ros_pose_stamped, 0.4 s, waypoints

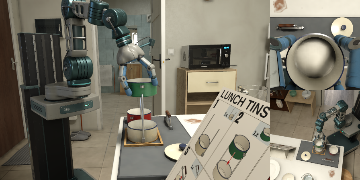R 562 123 228, 22 26 -94, 10 -97 -24, 120, tips 0 -69 158, 70 0 158, 0 69 158, -70 0 158. Camera 1129 -414 349, -73 66 -18, 67 74 -3
pose: {position: {x: 0.5622, y: 0.1235, z: 0.2275}, orientation: {x: -0.985, y: -0.035, z: -0.116, w: 0.126}}
gripper: {position: 0.1199}
thumb: {thumb_x: 0.0000, thumb_y: -0.0695, thumb_z: 0.1576}
index: {index_x: 0.0695, index_y: 0.0000, index_z: 0.1576}
middle: {middle_x: 0.0000, middle_y: 0.0694, middle_z: 0.1579}
ring: {ring_x: -0.0696, ring_y: 0.0000, ring_z: 0.1578}

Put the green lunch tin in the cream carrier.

pose: {position: {x: 0.5625, y: 0.1235, z: 0.2111}, orientation: {x: -0.984, y: -0.035, z: -0.118, w: 0.125}}
gripper: {position: 0.1050}
thumb: {thumb_x: 0.0000, thumb_y: -0.0548, thumb_z: 0.1579}
index: {index_x: 0.0457, index_y: 0.0000, index_z: 0.1574}
middle: {middle_x: 0.0000, middle_y: 0.0463, middle_z: 0.1575}
ring: {ring_x: -0.0465, ring_y: 0.0000, ring_z: 0.1575}
